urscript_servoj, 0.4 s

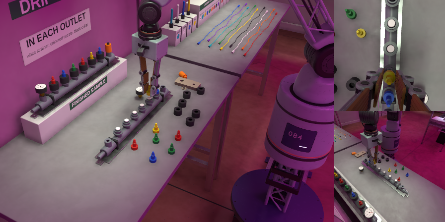R joints 63 33 113 1 34 -58, 346 -613 123, 0 1 -100, -10 -99 -1, 26. Torso joints 132. Base. Camera 1437 -4 919, -73 -35 -59, -46 89 4
servoj([1.0980, 0.5816, 1.9745, 0.0088, 0.5911, -1.0050])
rq_move(217)
set_torso([0.132])
set_base([0.000, 0.000, 0.0000])

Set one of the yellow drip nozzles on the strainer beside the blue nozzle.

servoj([1.0936, 0.6058, 1.9914, -0.0086, 0.5413, -0.9860])
rq_move(221)
set_base([0.000, 0.000, -0.0001])
